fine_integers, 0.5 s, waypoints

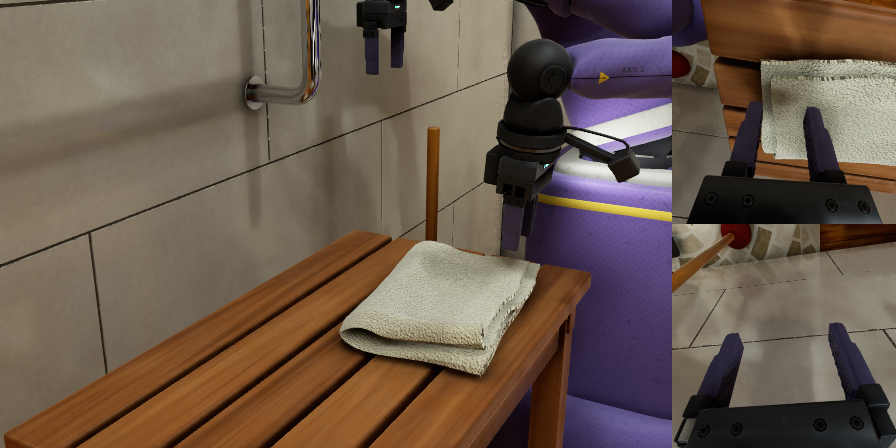R 370 72 644, 0 0 -100, 0 100 0, 68. L 58 348 512, 9 -7 -99, 0 100 -7, 32. Camera -207 1156 808, 50 -80 -32, -85 -52 -2
37039,7160,64408,-12,31399,-32,6800,5785,34775,51218,15,30467,-1113,3221

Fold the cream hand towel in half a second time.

37037,7191,64411,-13,31401,-31,6800,5854,34415,50904,312,30230,-779,3221
